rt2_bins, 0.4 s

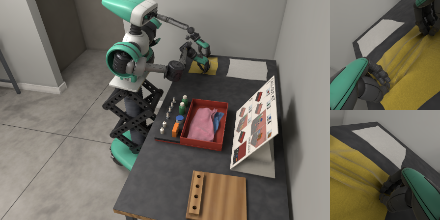R 418 260 16, 11 9 -99, 99 10 12, 0, tips 16 42 122, 20 57 125, 4 57 125, -13 52 121, -28 53 109. L 388 450 15, 8 -11 -99, -97 23 -10, 0, tips 16 -45 121, 21 -58 125, 4 -62 125, -13 -55 122, -27 -57 109. Base. Camera 645 -1361 975, -24 74 -63, 96 27 -5

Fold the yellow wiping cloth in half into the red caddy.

0 128 128 129 128 128 128 255 128 129 128 129 127 128 128 127 128 128 128 128 128 127 128 128 128 129 128 128 128 255 128 127 127 127 130 127 128 129 128 128 128 128 128 129 128 128 128 128
